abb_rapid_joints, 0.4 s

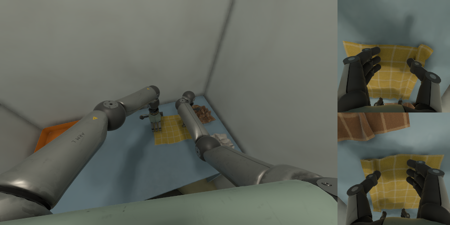R joints 35 -8 -7 53 52 -89 131, 625 -184 842, -2 2 -100, -99 -13 2, 60, tips 0 -40 145, 23 38 147, 0 37 147, -23 38 147. L joints 72 -9 -111 28 -66 8 -45, 613 24 840, -2 0 -100, 100 5 -2, 61, tips 0 40 145, 23 -38 147, 0 -38 147, -23 -38 147. Torso joints 870. Base. Head -7 52. Camera 132 -9 1590, 61 -7 -79, -12 -99 0
T_ROB_R: MoveAbsJ [35.0,-7.6,-6.9,52.5,51.6,-88.5,130.9], vmax, fine, tool0;
T_ROB_R: g_MoveTo 59.7;
T_ROB_R: Set_thumb [0.0,-40.0,145.4];
T_ROB_R: Set_index [23.0,37.5,146.6];
T_ROB_R: Set_middle [0.0,37.4,146.6];
T_ROB_R: Set_ring [-23.0,37.7,146.7];
T_ROB_L: MoveAbsJ [71.6,-8.7,-111.5,28.4,-65.7,7.5,-45.4], vmax, fine, tool0;
T_ROB_L: g_MoveTo 60.8;
T_ROB_L: Set_thumb [0.0,40.2,145.2];
T_ROB_L: Set_index [23.0,-38.2,146.9];
T_ROB_L: Set_middle [0.0,-38.3,146.7];
T_ROB_L: Set_ring [-23.0,-38.3,146.7];
Set_torso [869.8];
Set_base [0.0,0.0,0.0];
Set_head [-6.8,51.7];

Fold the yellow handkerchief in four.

T_ROB_R: MoveAbsJ [35.3,-8.3,-5.1,50.8,50.0,-86.4,130.9], vmax, fine, tool0;
T_ROB_R: g_MoveTo 59.6;
T_ROB_R: Set_thumb [0.0,-39.6,145.4];
T_ROB_R: Set_index [23.0,37.8,146.6];
T_ROB_R: Set_middle [0.0,37.7,146.6];
T_ROB_R: Set_ring [-23.0,37.4,146.7];
T_ROB_L: MoveAbsJ [70.2,-11.3,-113.9,23.1,-64.6,10.0,-46.8], vmax, fine, tool0;
T_ROB_L: Set_thumb [0.0,39.0,145.0];
T_ROB_L: Set_index [23.0,-38.6,146.9];
T_ROB_L: Set_middle [0.0,-38.7,146.8];
T_ROB_L: Set_ring [-23.0,-38.7,146.8];
Set_base [-0.1,0.1,0.0];
Set_head [-6.7,51.6];
